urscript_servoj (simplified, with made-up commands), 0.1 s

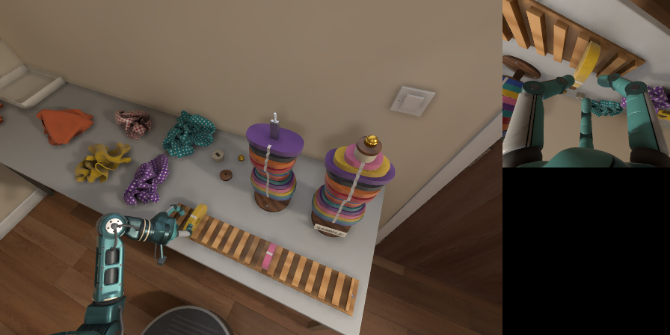R joints -19 0 115 -49 -103 -63, 469 12 912, 56 -6 -82, 20 98 7, 43, tips 0 -30 153, 25 15 153, -25 15 153. Torso joints 732. Base. Camera 246 -358 1692, 53 22 -82, 30 -95 -6
servoj([-0.3321, 0.0063, 2.0118, -0.8546, -1.8013, -1.1004])
rq_move(182)
set_thumb([0.000, -0.030, 0.153])
set_index([0.025, 0.015, 0.153])
set_middle([-0.025, 0.015, 0.153])
set_torso([0.732])
set_base([0.000, 0.000, 0.0000])

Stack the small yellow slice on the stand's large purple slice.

servoj([-0.3506, -0.0211, 2.0233, -0.8725, -1.8129, -1.1786])
rq_move(181)
set_index([0.026, 0.014, 0.153])
set_middle([-0.026, 0.015, 0.153])
